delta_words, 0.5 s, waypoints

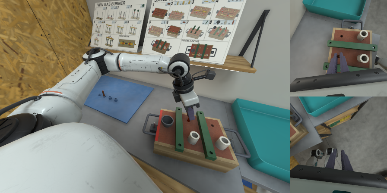R 396 280 -112, 0 100 0, 51 1 -86, 20. L 211 346 299, 41 91 0, 0 0 -100, 11. Base. Head 45 38. Camera 478, 0 61 79, 100 0 0

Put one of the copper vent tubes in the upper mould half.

L down 2 open 15 B500500500
